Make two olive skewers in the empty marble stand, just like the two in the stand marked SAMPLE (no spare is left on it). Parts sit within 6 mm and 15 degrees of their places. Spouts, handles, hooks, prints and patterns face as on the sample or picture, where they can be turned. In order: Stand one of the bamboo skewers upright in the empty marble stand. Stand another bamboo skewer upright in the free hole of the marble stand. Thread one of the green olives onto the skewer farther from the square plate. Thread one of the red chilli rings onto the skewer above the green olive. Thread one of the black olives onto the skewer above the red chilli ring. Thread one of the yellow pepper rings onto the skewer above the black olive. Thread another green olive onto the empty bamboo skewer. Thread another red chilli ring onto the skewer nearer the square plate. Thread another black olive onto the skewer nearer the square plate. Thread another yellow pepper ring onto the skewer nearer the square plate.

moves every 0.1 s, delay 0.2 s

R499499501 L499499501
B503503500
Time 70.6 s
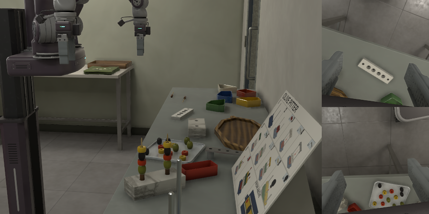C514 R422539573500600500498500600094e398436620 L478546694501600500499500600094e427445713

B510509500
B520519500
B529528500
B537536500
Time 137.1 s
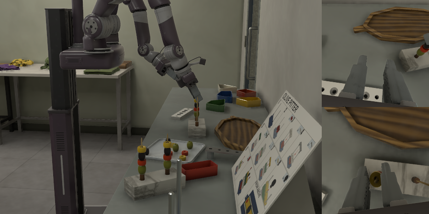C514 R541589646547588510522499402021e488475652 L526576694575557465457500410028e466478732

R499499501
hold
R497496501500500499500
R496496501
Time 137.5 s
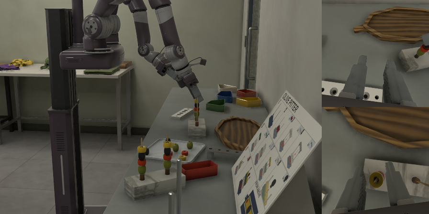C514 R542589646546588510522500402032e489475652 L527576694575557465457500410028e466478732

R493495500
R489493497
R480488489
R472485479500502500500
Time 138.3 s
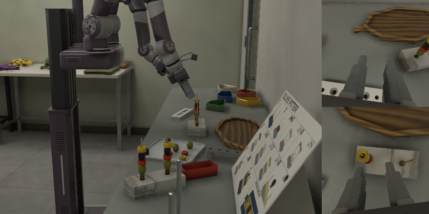C514 R530583635547588509519500402032e480469642 L526576694575557465457500410028e466478732

R498511446500506501500
R499513447499505500500
R500515448499505500500
R501518449499506500500
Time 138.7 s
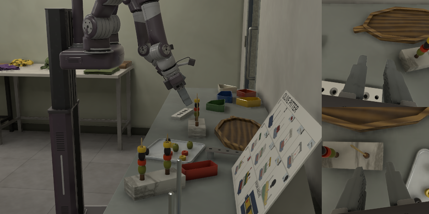C514 R528587613547588506512500401032e479474628 L527576693575557465457500410028e466478732

R501522450499506500500
R501526454499505500500
R500529464499504500500
R500528475
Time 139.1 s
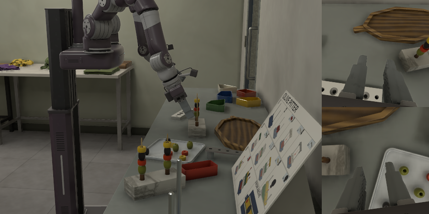C514 R528596592547588502505500400032e479486617 L526576694575557465457500410028e466478732

R500521487
R500514495499501500500
hold
R499502501
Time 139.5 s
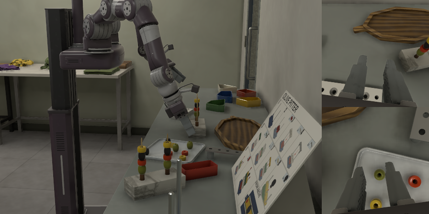C514 R528607583547588501502500400032e479497612 L526576693575557465457500410028e466478732

hold
hold
R500503500
R501509501
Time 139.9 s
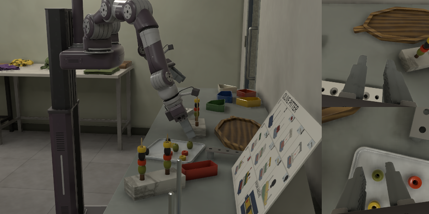C514 R528608583547588500502499400032e480498612 L526576694575557465457500410028e466478732

R500516501
R499520501500500499497
R499516500
R499510501499500500497
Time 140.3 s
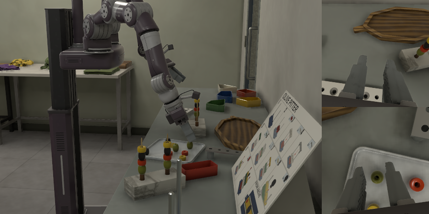C514 R529613583547588500502500400030e480504611 L526576694575557465457500410028e466478732

R499504501
hold
hold
R499499501500500500497
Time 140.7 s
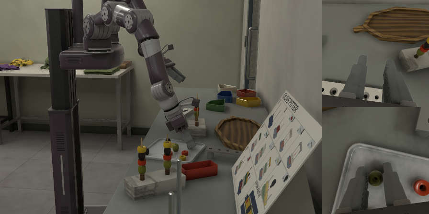C514 R529618582547588500502499400026e480507611 L526576694575557465457500410028e466478732

R499499501500500500496
hold
R499499502500500499497
hold
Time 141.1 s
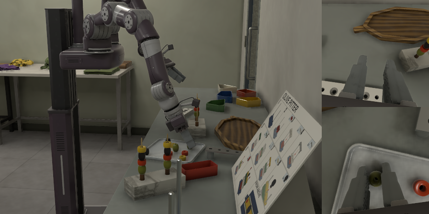C514 R529618582547588500502499400022e480507611 L526576694575557465457500410028e466478732

R499499501500500500500
hold
hold
hold
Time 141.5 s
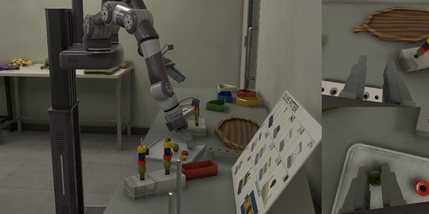C514 R529618582547588500502499400021e480507611 L526576694575557465457500410028e466478732

R499492501
R499484502
R499470504500499500500
R499460509500498500500
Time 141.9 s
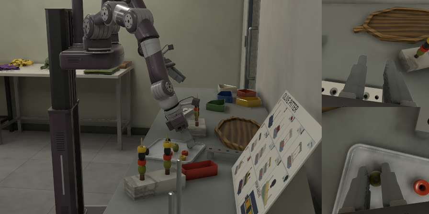C514 R529615582547588500502499400021e480504612 L526576693575557465457500410028e466478732

R499452516500495500500
R498452525500493500500
R498454532500490500500
R498458538500488500500
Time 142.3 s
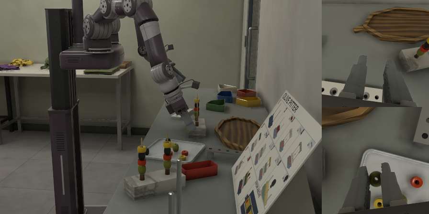C514 R529597588547588502508499400021e479487616 L526576694575557465457500410028e466478732

R498461542501487500500
R498465545501486500500
R501468547501486500500
R503472548501486500500
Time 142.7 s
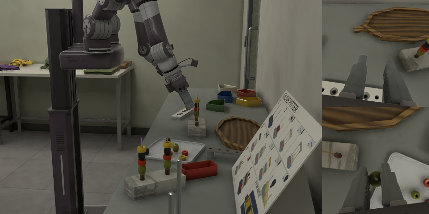C514 R528581604546588510524498403021e477471625 L526576694575557465457500410028e466478732

R508480542501488500500
R512489536501491500500
R512497524501495500500
R509501513500497500500
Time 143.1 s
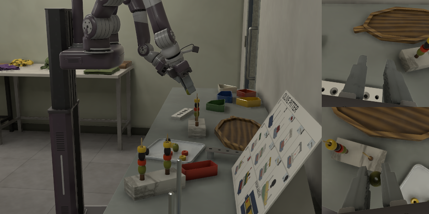C514 R532573621544588518540499408021e478463635 L526576694575557465457500410028e466478732

R504501505500499500500
hold
R499499501
hold
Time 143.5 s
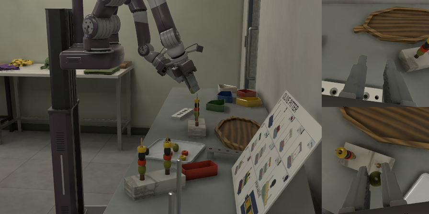C514 R534574624543588519542499409021e480464637 L526576693575557465457500410028e466478732

R500499502
R503500503
R507501505
R510503506
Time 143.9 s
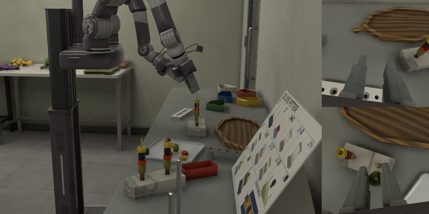C514 R535574625543588519542499409021e481464637 L526576694575557465457500410028e466478732

R510504507
R507506505
R503508503
R500509501
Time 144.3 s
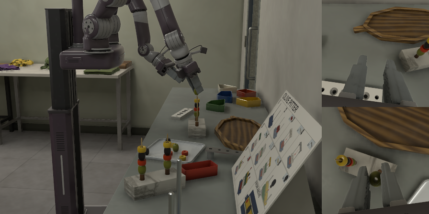C514 R539576627543588519542499409021e484467638 L526576694575557465457500410028e466478732

R499510501
R498516501
R498523501
R499529501
